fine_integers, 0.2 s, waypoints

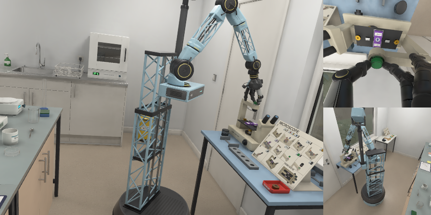R 535 399 327, 26 21 -94, -64 76 0, 28, tips 0 -28 175, 30 95 176, 0 23 177, -30 94 177. Base. Camera 669 -1648 683, -38 89 -25, 90 43 13
53469,39941,32724,-9660,26445,1616,2757,0,-2763,17548,3034,9530,17597,0,2324,17718,-3034,9410,17686,0,0,0

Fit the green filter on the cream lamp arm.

53555,39761,32324,-9552,26495,1556,2600,0,-2827,17536,3034,9491,17614,0,2369,17766,-3034,9319,17690,-2,0,5
